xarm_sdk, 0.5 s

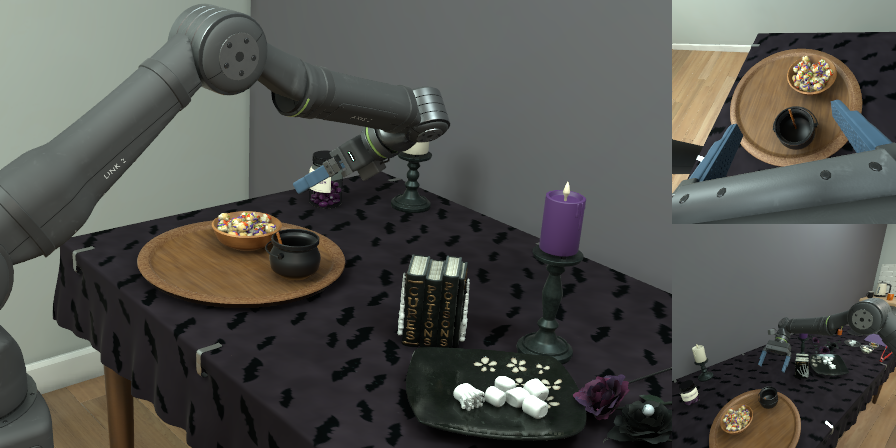R 683 172 965, -34 72 -60, 91 42 0, 110. Camera -260 -1036 1486, 59 72 -37, 79 -62 4
arm.set_servo_cartesian([682.6, 172.4, 964.9, -180.0, -53.0, 115.0])
arm.set_gripper_position(850)

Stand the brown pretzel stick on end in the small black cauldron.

finish()
